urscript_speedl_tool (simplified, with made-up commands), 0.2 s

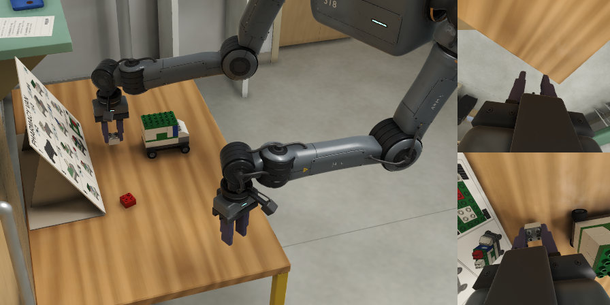R -301 1138 1511, 0 100 0, 96 0 28, 30. L 44 1059 1049, 0 100 0, 73 0 68, 33. Base. Camera 1183, 2 62 79, 100 -3 0

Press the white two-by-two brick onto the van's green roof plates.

right: speedl(in_tool([-0.011, 0.044, -0.172, 0.01, 0.00, 0.56]), a=5)
right: rq_move(208)
left: speedl(in_tool([0.000, 0.000, 0.000, 0.00, 0.00, 0.00]), a=5)
left: rq_move(164)
set_base([0.000, 0.000, 0.00])
